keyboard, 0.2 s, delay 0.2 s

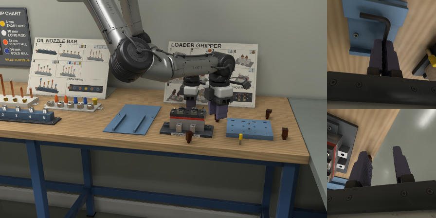R 185 449 1141, 0 100 0, 41 0 -91, 38. L 115 532 1413, 0 100 -1, -20 -1 -98, 5. Base. Camera 573, 0 36 93, 100 0 0

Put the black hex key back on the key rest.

L> f2 x5
